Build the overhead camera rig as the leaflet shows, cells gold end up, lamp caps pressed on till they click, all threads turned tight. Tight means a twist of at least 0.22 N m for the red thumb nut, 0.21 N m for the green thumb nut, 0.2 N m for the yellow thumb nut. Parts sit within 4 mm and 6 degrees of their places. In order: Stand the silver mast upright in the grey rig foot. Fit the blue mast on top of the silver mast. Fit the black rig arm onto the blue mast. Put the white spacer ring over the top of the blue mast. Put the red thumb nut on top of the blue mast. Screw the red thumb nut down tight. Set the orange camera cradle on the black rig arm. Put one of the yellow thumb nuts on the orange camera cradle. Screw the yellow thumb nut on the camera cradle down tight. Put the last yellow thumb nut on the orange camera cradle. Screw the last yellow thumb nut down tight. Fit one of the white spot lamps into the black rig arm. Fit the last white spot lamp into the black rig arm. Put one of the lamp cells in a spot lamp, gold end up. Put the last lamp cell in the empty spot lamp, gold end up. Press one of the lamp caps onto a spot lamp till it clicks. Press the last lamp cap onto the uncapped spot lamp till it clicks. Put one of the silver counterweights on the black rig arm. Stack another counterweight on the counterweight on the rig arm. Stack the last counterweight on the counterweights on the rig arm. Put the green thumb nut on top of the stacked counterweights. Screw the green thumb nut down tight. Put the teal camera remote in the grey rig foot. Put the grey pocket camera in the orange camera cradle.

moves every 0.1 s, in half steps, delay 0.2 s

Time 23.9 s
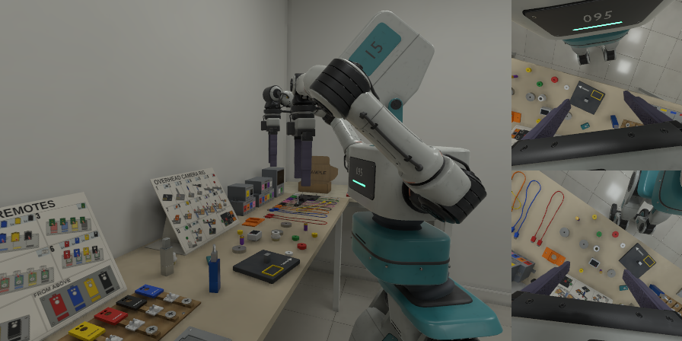C507 R516534544500600500499500400128e583482574 L532538463500600500499500400128e536483389

hold
R500494500 L500494500
R500482500e500482500 L500482500e500482500
R500466500e500464500 L500466500e500464500
R500454500e500456500 L500454500e500456500
R500448500e499456498 L500448500e502456501
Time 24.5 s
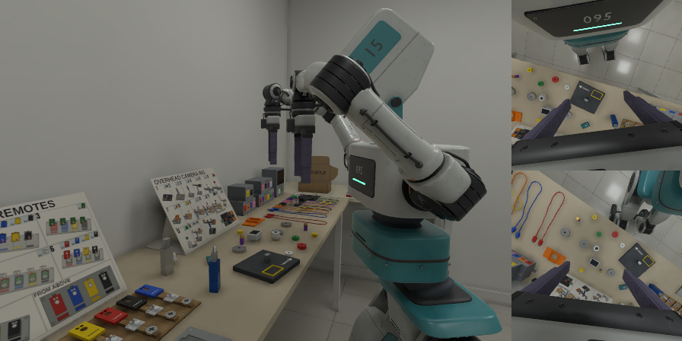C507 R516530544500600500499500400128e583481574 L532534463500600500499500400128e536482389

R500454500e501458498 L500454500e502458501
R500462500e500460500 L500462500e500460500
R500464500e500460500 L500464500e498460499
R500470500e501462504 L500470500e496462499
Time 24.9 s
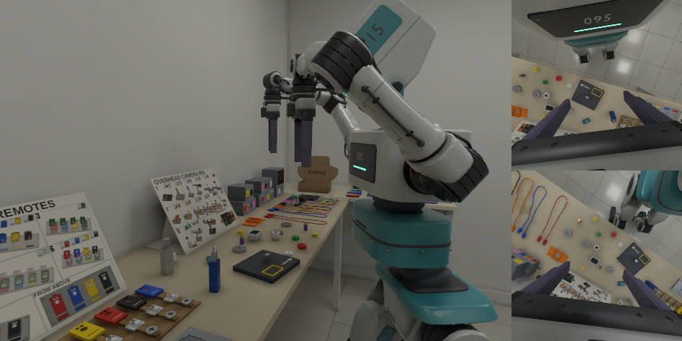C507 R516520544500600500499500400128e583471573 L532524463500600500499500400128e536472389

Re501478504 Le496478499
hold
hold
hold
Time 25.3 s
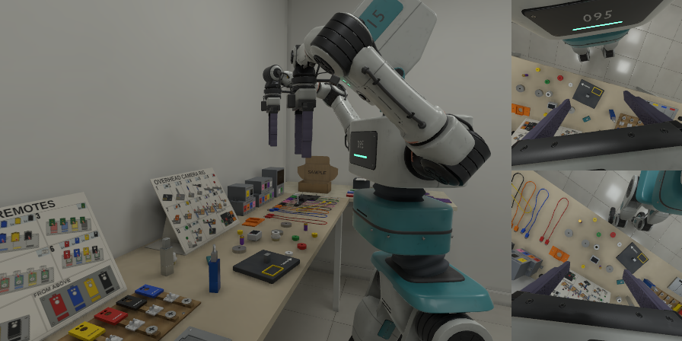C507 R516515544500600500499500400128e583463574 L532519463500600500499500400128e536465389

hold
hold
B496500494
B490500484
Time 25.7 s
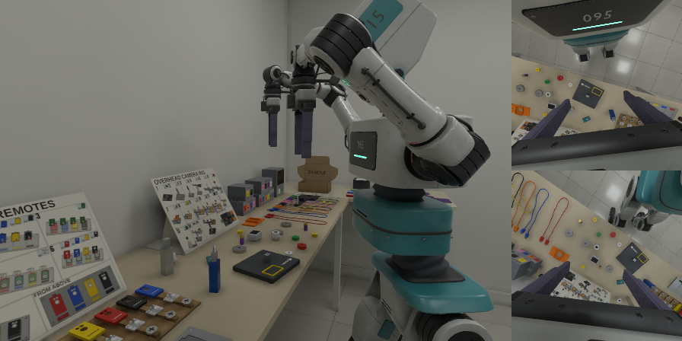C507 R516515544500600500499500400128e583464574 L532519463500600500499500400128e536465389

B482500471
R506498502 B474501459
L503498503 B467502449
R504498501 B462502441
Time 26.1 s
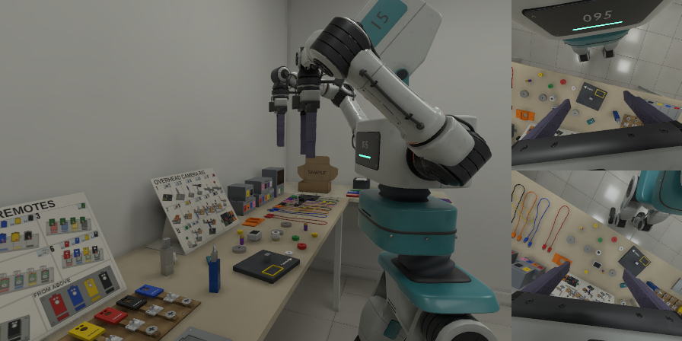C507 R527515550500600500493500400128e593464575 L538519468500600500493500400128e537465393

B458502434
B456503428
B454504425
B453504425
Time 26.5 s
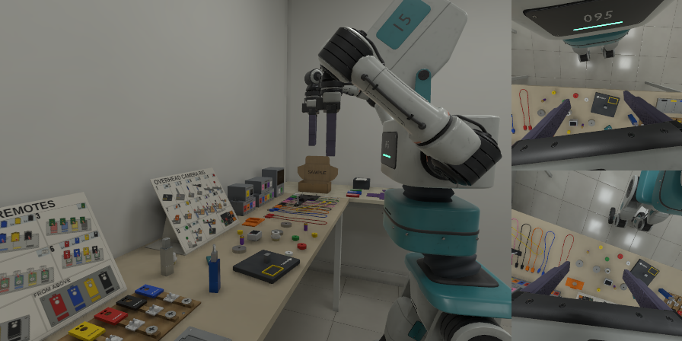C507 R569515563500600500471500404128e642464573 L562519481500600500471500404128e545465409

B454503427
B457502431
R500500500 B461502437
B465502445
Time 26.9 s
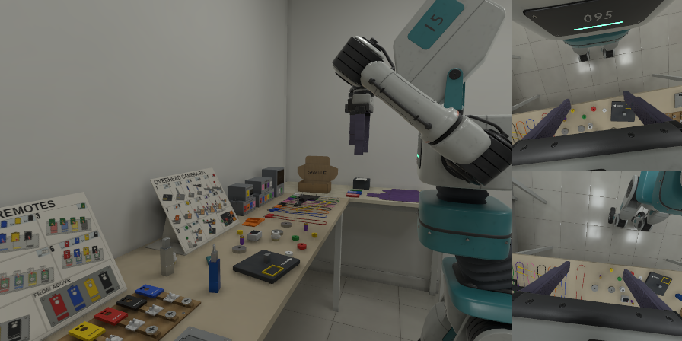C507 R610515566500600500453500412128e677464563 L586519487500600500453500412128e553465419

B471502454
R496500499 B478501464
B486500476
B493500489
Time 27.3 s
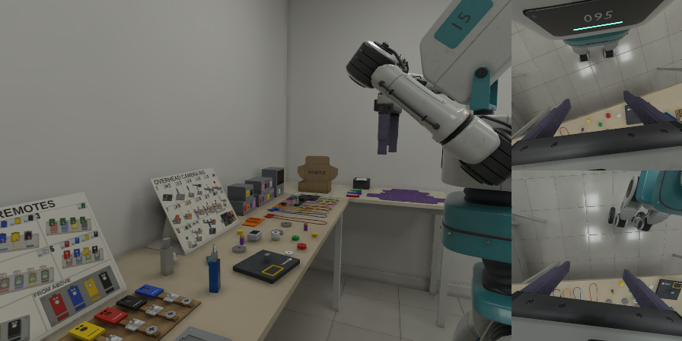C507 R642515563499600500439500421128e711464548 L606519489500600500439500421128e563465427

R496500501 L496502501 B503500498
L496500499 B514500501
R495502503 B526500501
B537500500
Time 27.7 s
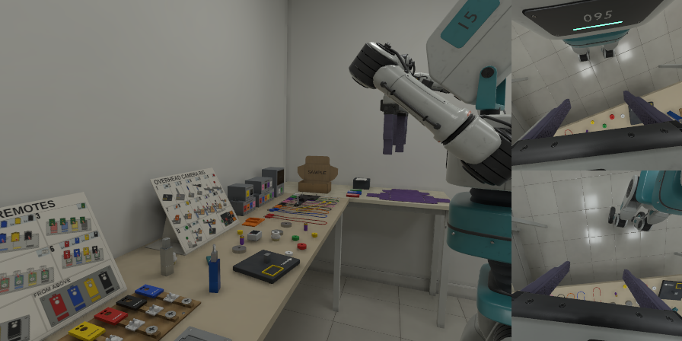C507 R647515562500600500437500423128e718464544 L608519490500600500437500423128e565465429

B547500500
B554500500
B560500500
B563500500
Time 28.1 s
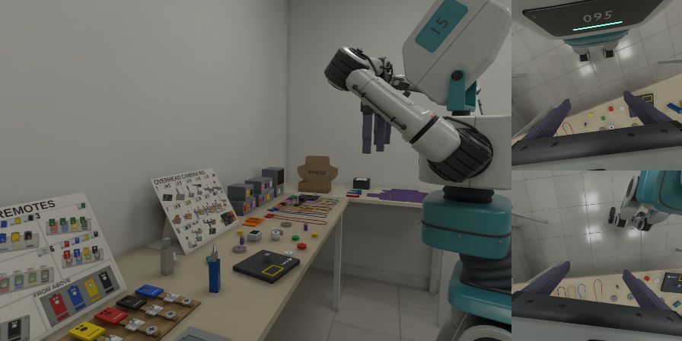C507 R632515574500600500437500423128e706464553 L594519501500600500437500422128e553465439

B563500501
B560500501
B555500500
B548500500
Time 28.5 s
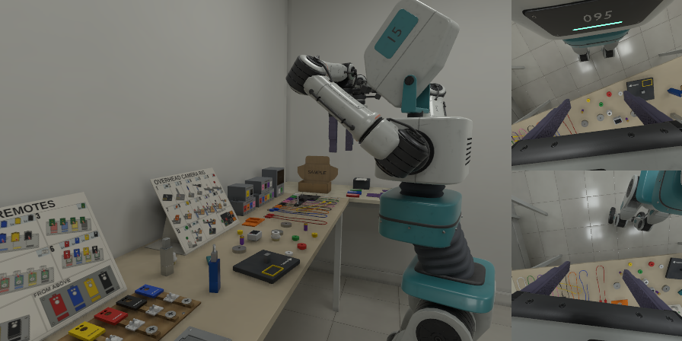C507 R608515594500600500437500422128e679464575 L570519521500600500437500422128e527465460

B540500500
B530500500
B518500500
B508500502
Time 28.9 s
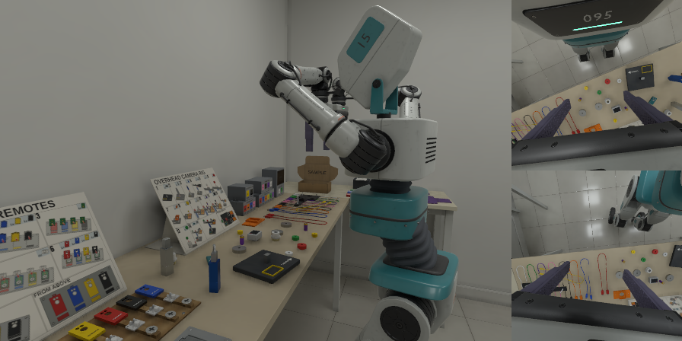C507 R594515605500600500437500422128e667464585 L556519532500600500437500422128e515465470

B509500512
B519500529
R493502502 B533501545
L491504503 B542502556
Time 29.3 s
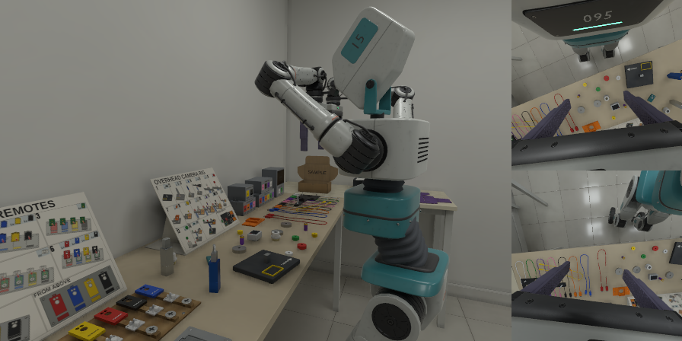C507 R588515607499600500439500421128e661464589 L552519533500600500439500421128e510465472

B545503559
R499498498 B541502555
B533501544
B520501528
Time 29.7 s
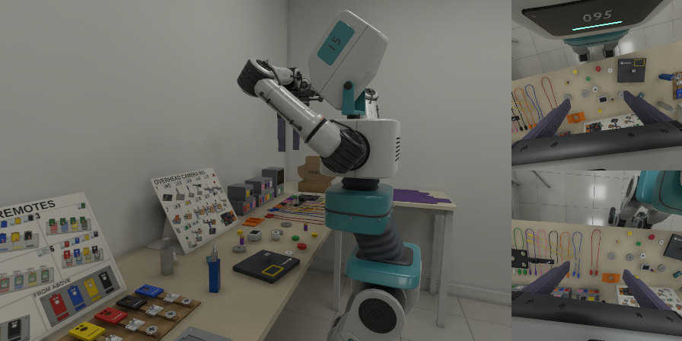C507 R551515612500600500453500412128e629464605 L528519533500600500453500412128e499465466

R506500500
R509498498
hold
hold
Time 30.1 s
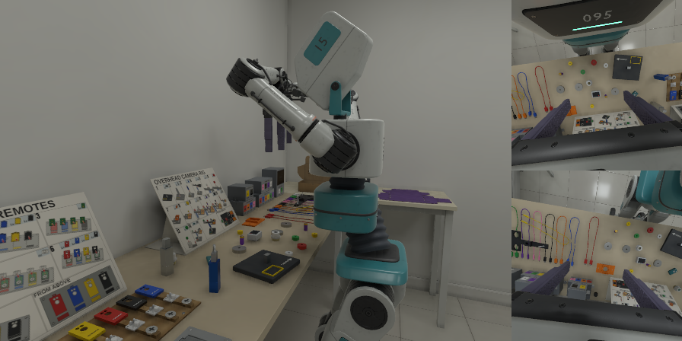C507 R536515612501600500460500409128e609463612 L518519531501600500460500409128e493465462

hold
hold
hold
hold
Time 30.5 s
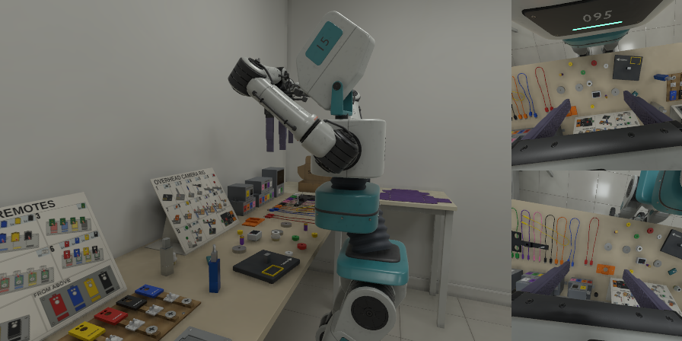C507 R537515612500600500459500409128e610464612 L519519531500600500459500409128e493465462

hold
L483510487500500500460
L463522472500500500460
L442534457501502502460
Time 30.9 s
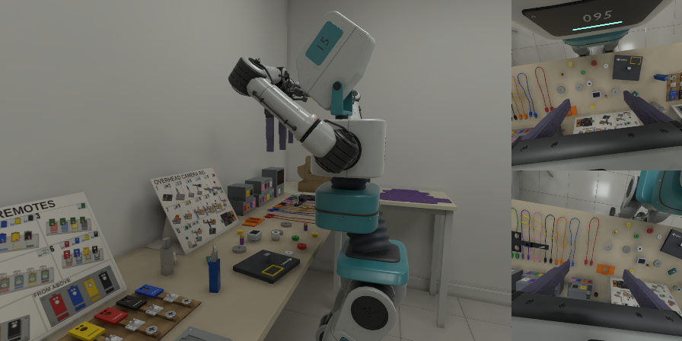C507 R537515612500600500459500409128e610464612 L519519531500600500459500409128e493465462

L428542447501504504500
L424546441501506504500e470534426
L422548441503506505460
L423546443502506507460
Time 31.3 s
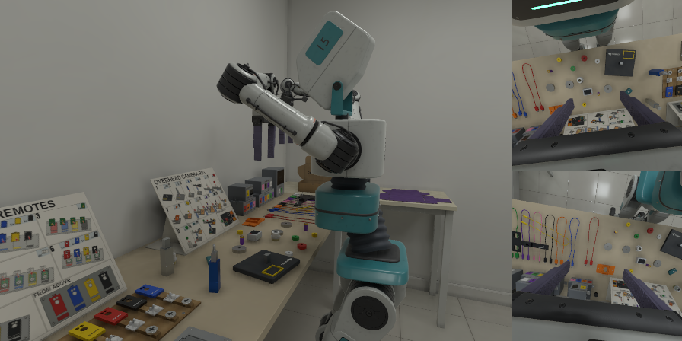C507 R537515612500600500459500409128e610464612 L505527521498600501457500410101e487471451

L421546443502506507500
L421546443502506507500
L422546441502506507500e498540430
L423546443500506506500e504536432
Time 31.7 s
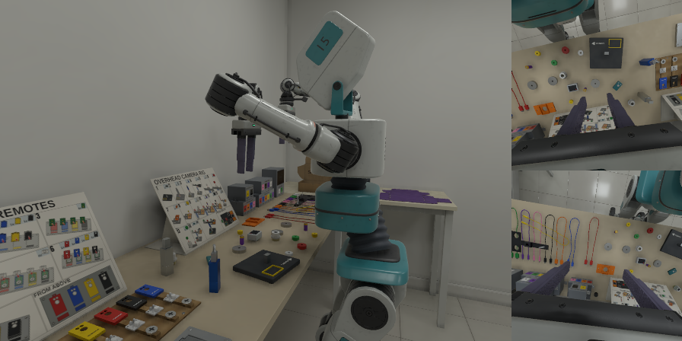C507 R537515612500600500459500409128e610464612 L488538508494600504453501412050e481480434

L423546443503506505500
L423546443503504505500
L421546443502504507500
L421546443502506507500
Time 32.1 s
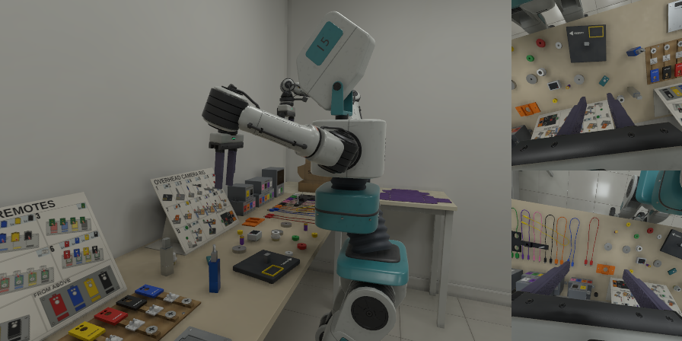C507 R537515612500600500459500409128e610464612 L470548496491599507449501414050e482490419

L423546443502506507500
L423546443502506507500e517530459
L423548443502506507500e517524463
L425554446503504505500
